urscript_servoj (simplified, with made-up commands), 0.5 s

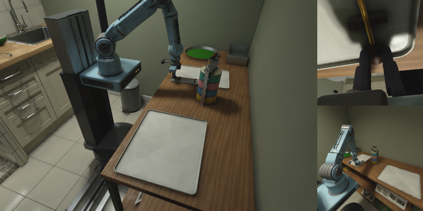R joints -26 48 7 120 -26 16 46, 429 228 23, 0 0 -100, 5 -100 0, 14. Torso joints 588. Camera 725 -915 659, -27 74 -61, 94 34 0
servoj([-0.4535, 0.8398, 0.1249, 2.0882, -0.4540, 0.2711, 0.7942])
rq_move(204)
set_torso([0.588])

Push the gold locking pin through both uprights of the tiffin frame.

servoj([-0.4389, 0.8001, 0.1440, 2.0954, -0.4541, 0.3115, 0.7733])
rq_move(255)
